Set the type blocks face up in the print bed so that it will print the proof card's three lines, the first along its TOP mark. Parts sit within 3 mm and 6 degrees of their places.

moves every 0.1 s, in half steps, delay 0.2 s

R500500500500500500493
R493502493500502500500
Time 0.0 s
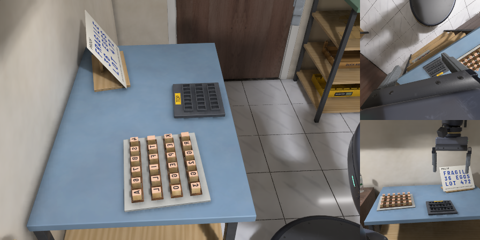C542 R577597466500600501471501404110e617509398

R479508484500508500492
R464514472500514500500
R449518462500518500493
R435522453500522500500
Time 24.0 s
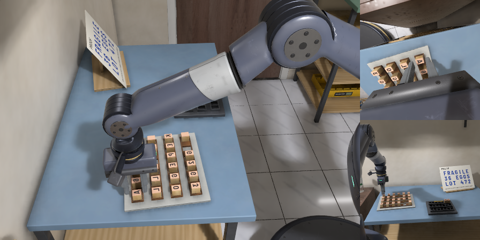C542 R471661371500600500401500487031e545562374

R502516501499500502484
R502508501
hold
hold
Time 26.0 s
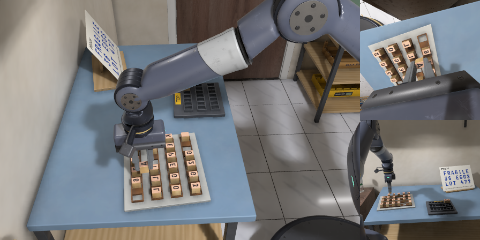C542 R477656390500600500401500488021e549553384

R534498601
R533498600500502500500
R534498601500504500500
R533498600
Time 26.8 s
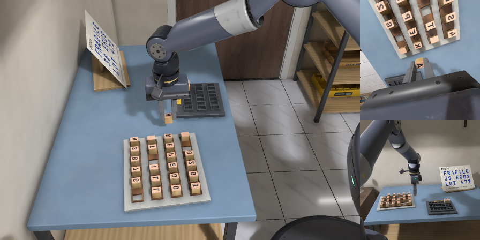C542 R491655435501600500400501492021e556550408

R534500601502502501500
R533500600500504500500
R530502596
R527504582500502500500
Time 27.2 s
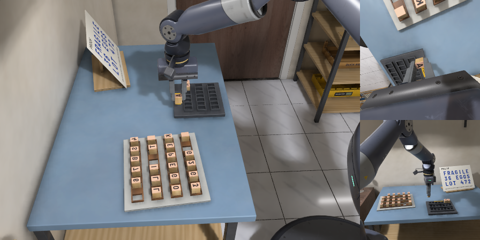C542 R498655457500600500400500494021e560553419

R523506567502502501500
R515508546
R510506525
R507502512
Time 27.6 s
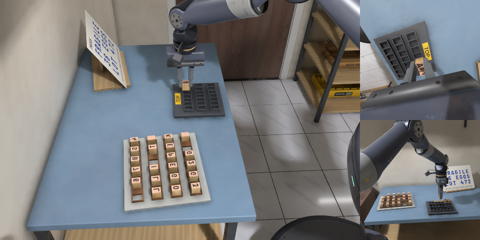C542 R503657472500600500400500496021e562558427

hold
hold
hold
hold
hold
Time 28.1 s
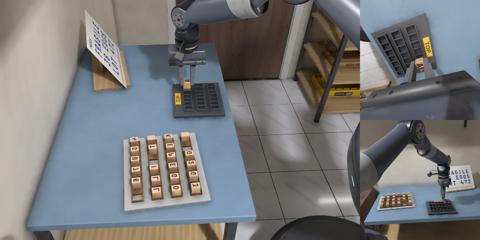C542 R504657473500600500400500496021e563559428

hold
R499500497
hold
hold
R503498499
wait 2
R503508499500502500500
R503518499
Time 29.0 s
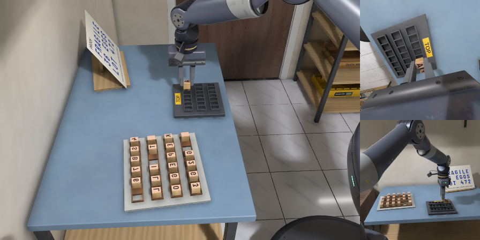C542 R503658473500600500400500496021e563559428

R501520498
R501518498
R501516498
R503514499
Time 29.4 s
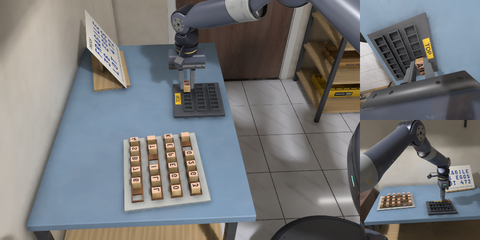C542 R503661473500600500400500497021e562561429

R502510501
R501510498
hold
R501500498
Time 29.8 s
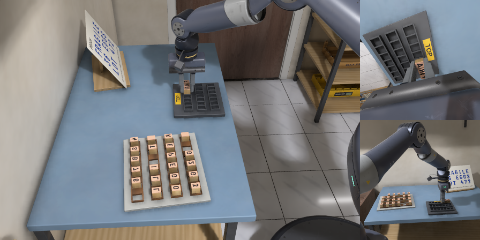C542 R503665473500600500400500497021e561563429

hold
hold
R503500499500500500510
hold
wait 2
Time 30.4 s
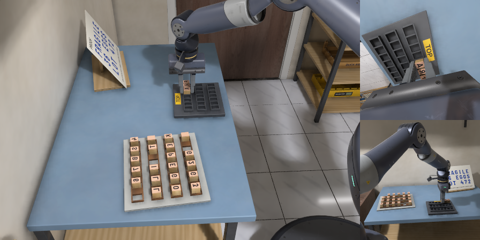C542 R504665473500600500400500497028e561563429

R500488500
R500474500
R500468488
R502474468
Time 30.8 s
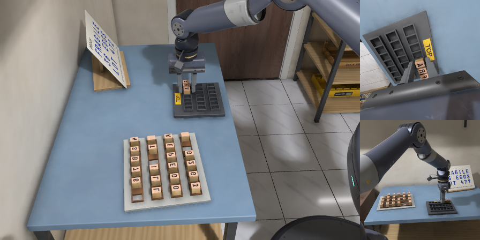C542 R503663473500600500400500497031e562562429

R502480446500498500500
R501482425500496500500
R501486410500496500500
R502490401500496500500
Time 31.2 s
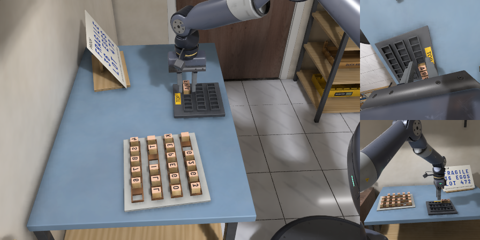C542 R503659465500600500400500496031e562556425

R503494397500496500500
R501496396500496500500
R501498396498496499500
R504498395497496501500
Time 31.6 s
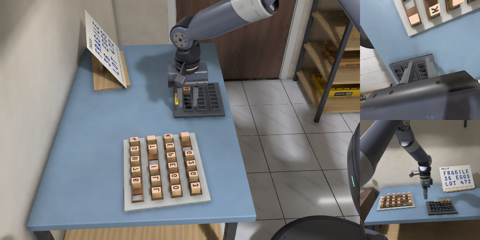C542 R503657440500600501400500492031e562545411

R503500397499496502500
R503502397500496500500
R502508406500496500500
R502512420500496500500
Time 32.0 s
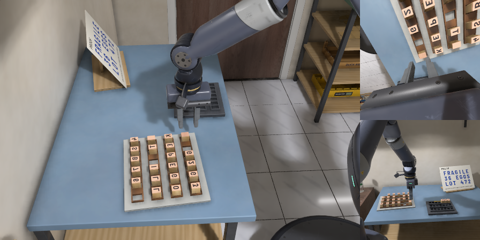C542 R503658417500600501401500489031e561540399

R501512443
R502512463
R503510481
hold
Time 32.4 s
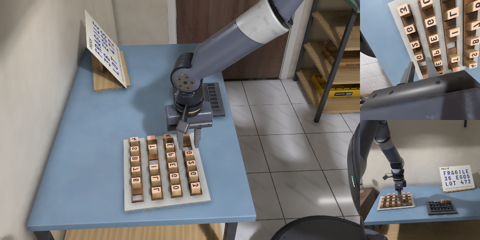C542 R503661404500600501401500487031e559540392

hold
hold
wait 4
R502500501
hold
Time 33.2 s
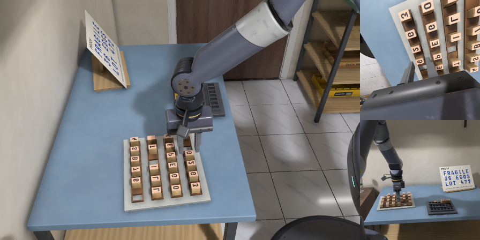C542 R503661403500600501401500487031e559540392

hold
R503498502
hold
R502500501500498500500
R502510501
R503520499
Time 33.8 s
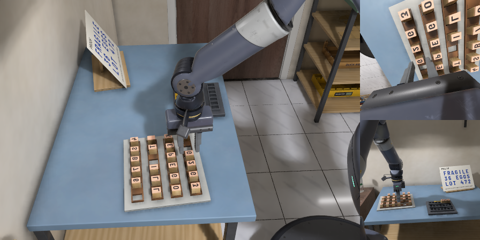C542 R503661403500600501401500487031e559540392

R504522501
R503516499499500502484
R502508501
R502504501500500500500
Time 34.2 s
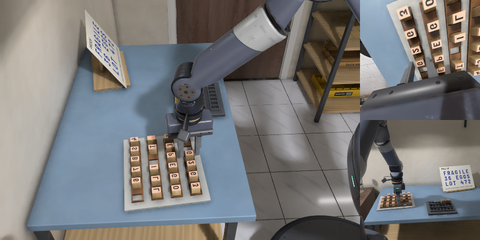C542 R504666403500600500401500486030e557543392

hold
hold
R503490499
R503478499500500500490
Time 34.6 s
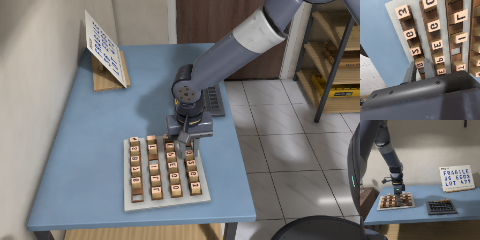C542 R503666403500600500401500486021e557543392

R502464501
R502460504
R502468518
R501478539500502500500
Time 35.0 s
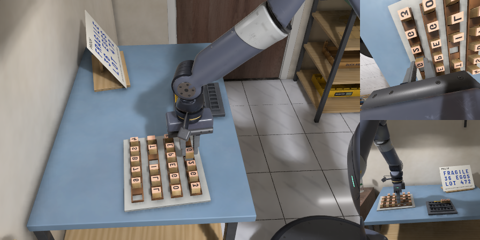C542 R503662403500600500401500486021e559541392

R502482563
R502484578500504500500
R503490588500504500500
R501494594500504500500
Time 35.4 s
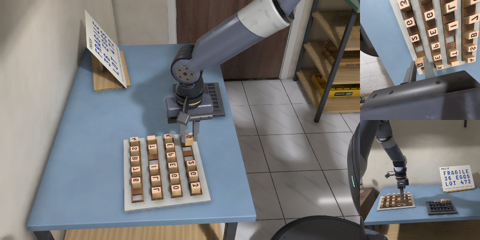C542 R503657411500600500401500487021e561538396

R502496597500504500500
R502498597502504501500
R502500597502504501500
R501500594500504500500
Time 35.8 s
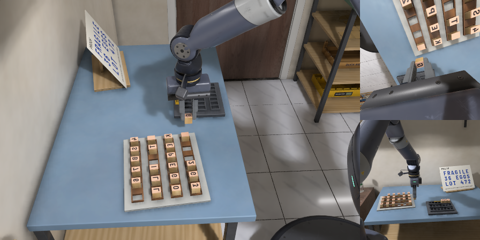C542 R504655434500600500400500491021e562543409

R502500597500504500500
R501502594502504501500
R502504580502504501500
R502506563
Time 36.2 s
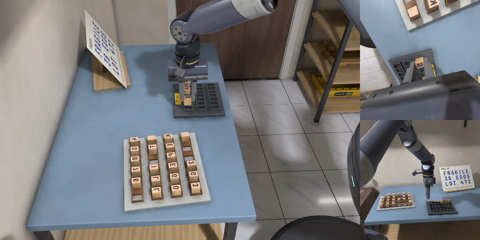C542 R504655455500600500400500494021e563550420

R502506542
R501508524500502500500
R502504511
hold
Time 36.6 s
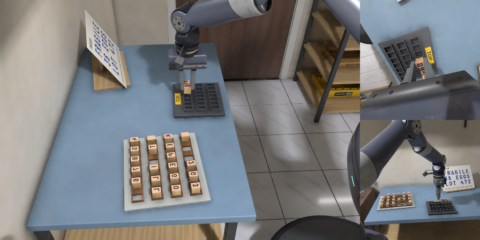C542 R504657467500600500400500495021e563555425

hold
hold
R500498500
hold
hold
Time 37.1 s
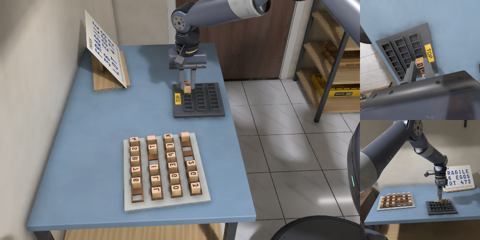C542 R504658468500600500400500496021e563556426

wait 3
R501498498
hold
hold
R501498498
hold
R501500498
R503508499
R503516499500498500500
R503520499
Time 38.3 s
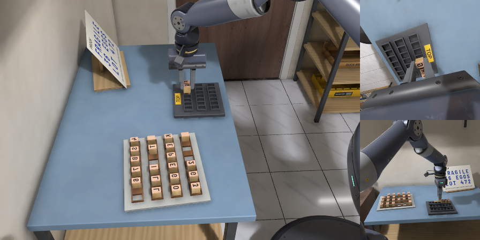C542 R504658468500600500400500496021e562557426

R501518498
R501516498
R503512499
R502510501
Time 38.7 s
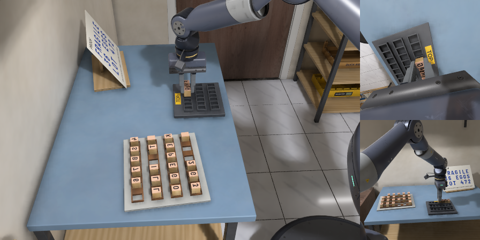C542 R504662468500600500400500495021e561559426

R503508499
R501504498
hold
hold
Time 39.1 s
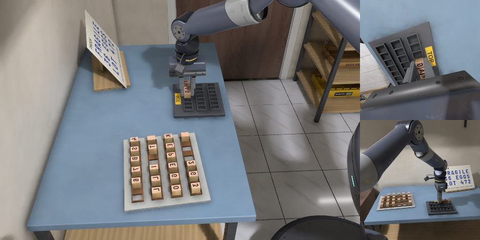C542 R504664468500600500400500495021e561560427

R500500500500500500510
hold
R503500499
hold
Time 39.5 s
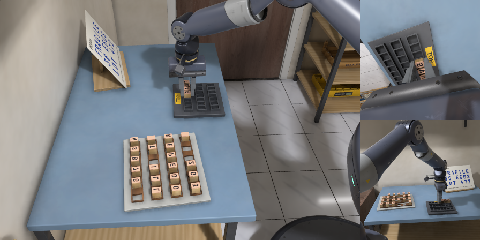C542 R504665468500600500400500495027e561560427

R503488499
R501474498
R498468489
R492474471
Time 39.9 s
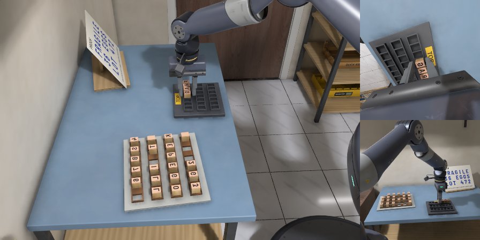C542 R504662468500600500400500495031e562559426

R486482448500498500500
R479486429
R476488415500496500500
R475490407
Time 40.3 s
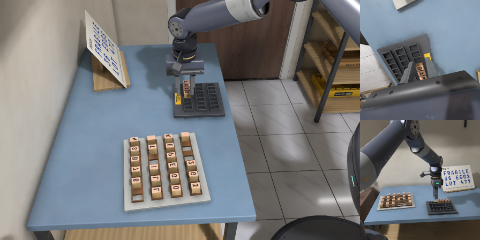C542 R500658458500600500400500495031e561554420

R473494402500498500500
R472498400500496500500
R472500403
R472498403499498502500
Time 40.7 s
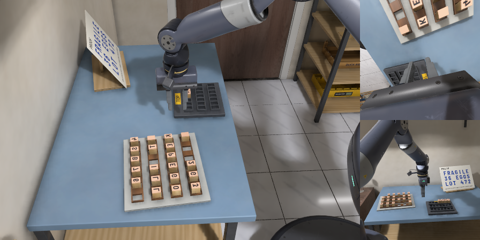C542 R495657439500600500400500492031e558550412

R473498402499496502500
R472498403
R472500403500498500500
R472504403500496500500
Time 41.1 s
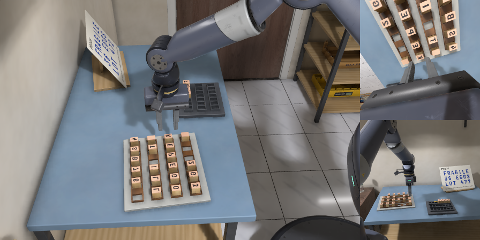C542 R489657418500600500401500490031e555549400

R474508412
R479512426
R486514445500498500500
R491514466
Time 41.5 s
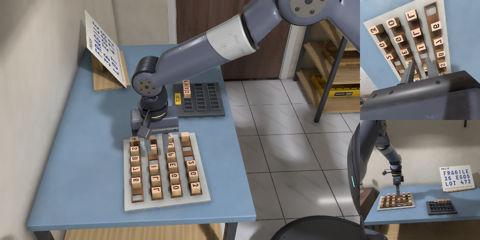C542 R482659396500600501401500488031e550552387

R497510483
hold
hold
hold
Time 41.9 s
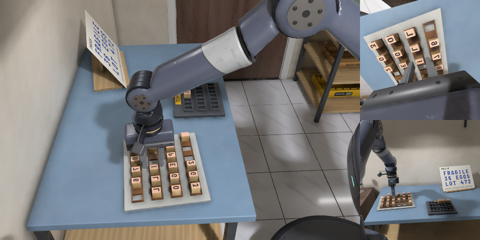C542 R480661391500600501401500487031e549554385

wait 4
R503498502
hold
hold
hold
R502512501
R503522502
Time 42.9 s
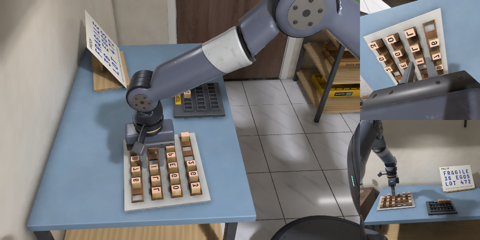C542 R480661391500600501401500487031e549554385

R504522501
R504516501499500502484
R503510499
R502504501
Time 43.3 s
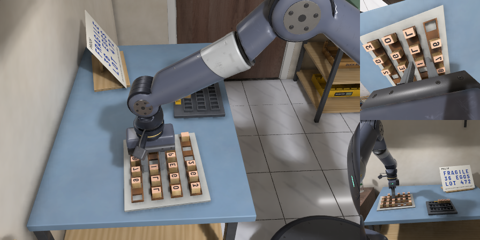C542 R480666391500600500401500487026e548556385

hold
hold
R502490501
R502476501500500500490
R502464501
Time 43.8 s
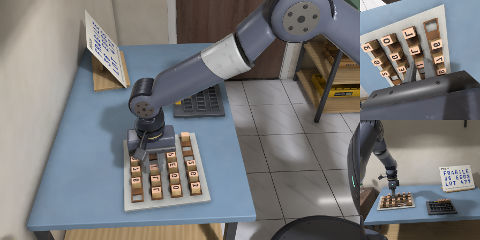C542 R480666391500600500401500487021e548556385

R503460502
R508468517
R514478538
R520482561498502499500
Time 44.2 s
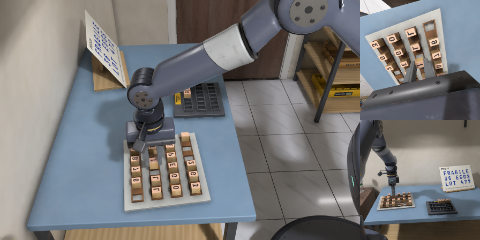C542 R481659392500600500401500487021e550552386

R525482576498504499500
R529488583500504500500
R530494589
R533496593500504500500
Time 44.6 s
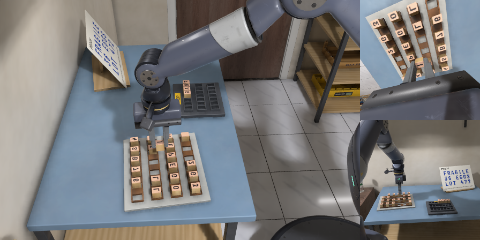C542 R485656405500600499401500489021e552549391

R533498593
R531498592500504500500
R531500592
R531500592503502499500
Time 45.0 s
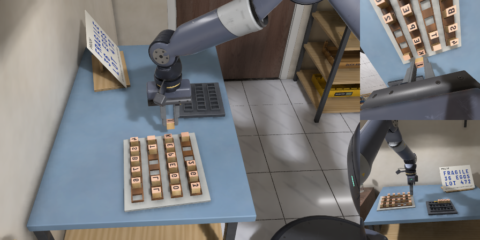C542 R492655425500600499400500491021e556548402

R531498592503504499500
R530500589500504500500
R530502589500504500500
R526504577
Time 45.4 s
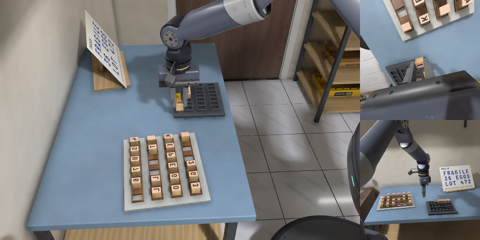C542 R499656448500600500400500494021e560550415

R522506562502502501500
R514508540
R508506524
R506504509
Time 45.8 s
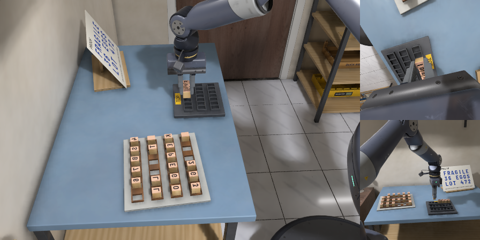C542 R503657461500600500400500496021e562552421

R503500502
hold
hold
hold
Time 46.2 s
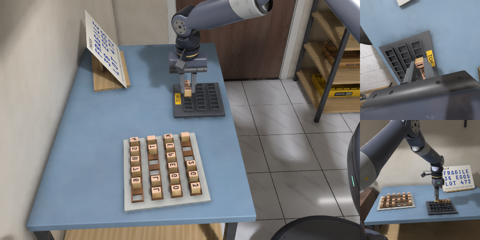C542 R504658464500600500400500496021e563553423

hold
hold
R501498498
hold
R501498498
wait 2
R503508499500502500500
R503518499
R502522501
R502518501
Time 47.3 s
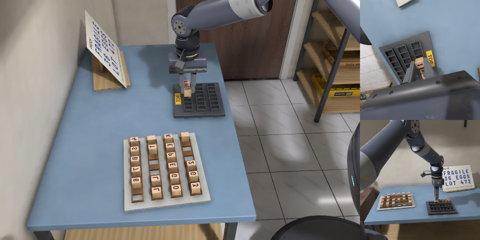C542 R504658463500600500400500496021e562554423

R503516499
R501512498
R501510498
R501510498
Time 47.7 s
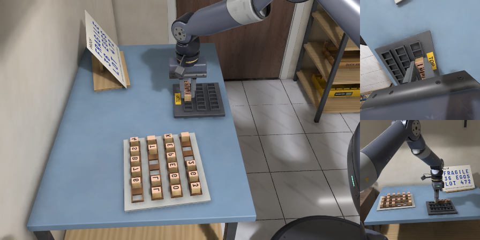C542 R504663463500600500400500497021e561557424

hold
hold
R503500499500500500511
hold
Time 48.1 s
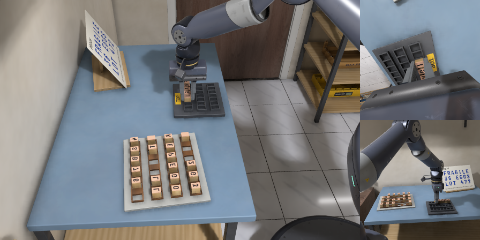C542 R504665463500600501400500497021e561557424

hold
hold
R500496500
R500482500
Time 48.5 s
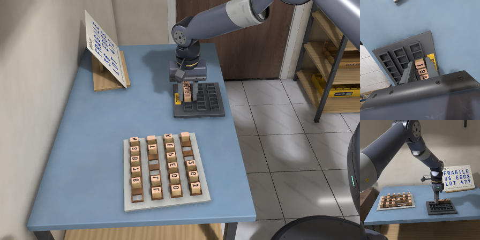C542 R504665463500600501400500497032e561558424

R501470496
R497470479
R491478458
R483482434500498500500
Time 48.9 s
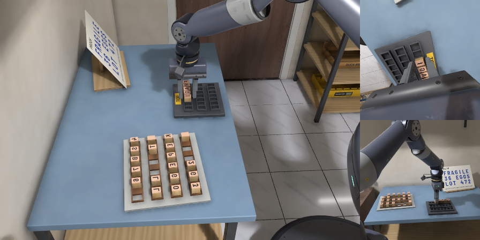C542 R504662463500600501400500497032e561556424

R478484416500496500500
R475488403
R476492398498496499500
R475496395
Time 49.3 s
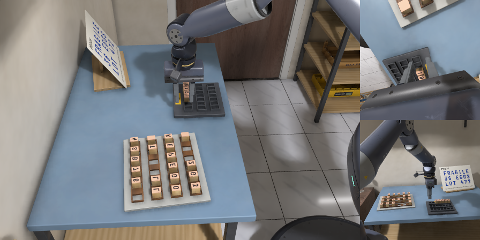C542 R500658450500600501400500495032e560550416

R474498397499496502500
R474500397
R474498397500496500500
R474498397
